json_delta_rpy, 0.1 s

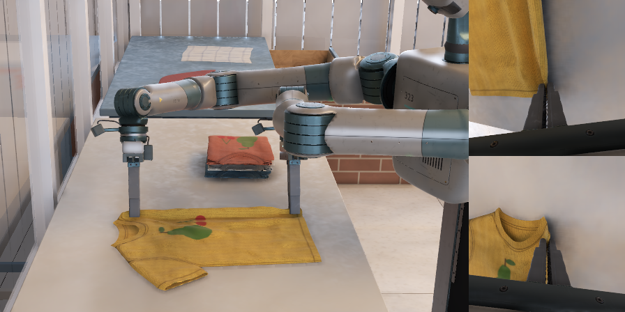R 701 -322 23, 12 32 -94, -34 -88 -34, 4. L 345 -185 22, 12 32 -94, -34 -88 -34, 4. Base. Camera 1246 1284 792, -42 -84 -35, -90 44 2

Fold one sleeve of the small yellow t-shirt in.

{"right": {"position": {"x": -0.7, "y": -0.8, "z": 0.4}, "rotation": {"roll": -0.7, "pitch": 0.3, "yaw": 0.0}, "grip": 0.02}, "left": {"position": {"x": -0.6, "y": -0.3, "z": 0.7}, "rotation": {"roll": -0.7, "pitch": 0.0, "yaw": 0.0}}}
